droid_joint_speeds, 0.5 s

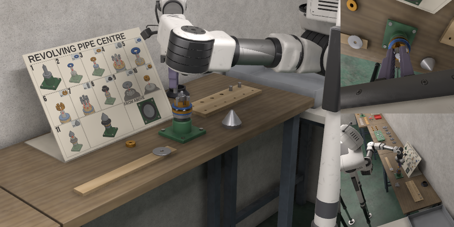R joints -74 97 81 120 79 94 103, 643 96 1016, 1 0 -100, 50 -87 0, 11. Torso joints 677. Base. Camera -402 1193 1524, 65 -67 -37, -72 -69 -2

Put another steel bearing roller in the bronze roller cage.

[0.00, -0.04, 0.07, 0.02, 0.07, -0.04, -0.01, 0.94, 0.000, 0.000, 0.000, 0.000]
